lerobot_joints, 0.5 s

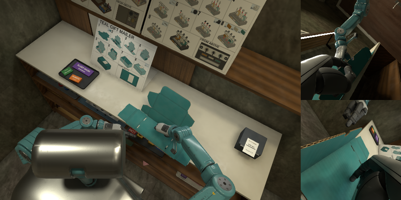R joints 67 28 -87 86 74 -38 -41, 506 -31 817, 29 1 -96, 0 100 1, 38, tips 12 9 124, 14 82 125, 6 43 73. L joints -4 34 -16 104 106 -41 -86, 379 130 806, 29 -55 -78, -36 69 -63, 0, tips 33 -78 94, 28 -109 122, 5 -40 64. Torso joints 313. Base. Camera 17 -193 1945, 47 25 -85, 53 -84 5
{"right_j1.pos": 67.4, "right_j2.pos": 28.2, "right_j3.pos": -86.6, "right_j4.pos": 86.3, "right_j5.pos": 73.8, "right_j6.pos": -38.0, "right_j7.pos": -40.5, "right_grip.pos": 40, "right_thumb_x.pos": 11.8, "right_thumb_y.pos": 9.4, "right_thumb_z.pos": 124.0, "right_index_x.pos": 14.2, "right_index_y.pos": 82.1, "right_index_z.pos": 125.0, "right_middle_x.pos": 6.2, "right_middle_y.pos": 43.5, "right_middle_z.pos": 72.8, "left_j1.pos": -4.4, "left_j2.pos": 33.8, "left_j3.pos": -16.0, "left_j4.pos": 103.6, "left_j5.pos": 105.6, "left_j6.pos": -41.1, "left_j7.pos": -85.7, "left_grip.pos": 0, "left_thumb_x.pos": 33.2, "left_thumb_y.pos": -77.8, "left_thumb_z.pos": 94.3, "left_index_x.pos": 28.2, "left_index_y.pos": -109.2, "left_index_z.pos": 121.8, "left_middle_x.pos": 5.3, "left_middle_y.pos": -40.2, "left_middle_z.pos": 63.7, "t1.pos": 313.1, "forward.pos": 0.0, "left.pos": 0.0, "turn_left.pos": 0.0}

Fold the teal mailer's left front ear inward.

{"right_j1.pos": 66.8, "right_j2.pos": 27.6, "right_j3.pos": -87.1, "right_j4.pos": 84.8, "right_j5.pos": 74.2, "right_j6.pos": -38.0, "right_j7.pos": -41.4, "right_grip.pos": 49, "right_thumb_x.pos": 14.8, "right_thumb_y.pos": 4.8, "right_thumb_z.pos": 124.3, "right_index_x.pos": 15.2, "right_index_y.pos": 89.3, "right_index_z.pos": 125.2, "right_middle_x.pos": 6.2, "right_middle_y.pos": 43.5, "right_middle_z.pos": 72.3, "left_j1.pos": -4.3, "left_j2.pos": 35.5, "left_j3.pos": -16.3, "left_j4.pos": 104.2, "left_j5.pos": 104.5, "left_j6.pos": -41.4, "left_j7.pos": -84.0, "left_grip.pos": 0, "left_thumb_x.pos": 33.0, "left_thumb_y.pos": -78.4, "left_thumb_z.pos": 94.4, "left_index_x.pos": 28.6, "left_index_y.pos": -109.4, "left_index_z.pos": 121.9, "left_middle_x.pos": 5.3, "left_middle_y.pos": -40.3, "left_middle_z.pos": 63.7, "t1.pos": 312.5, "forward.pos": 0.0, "left.pos": -0.1, "turn_left.pos": 0.0}
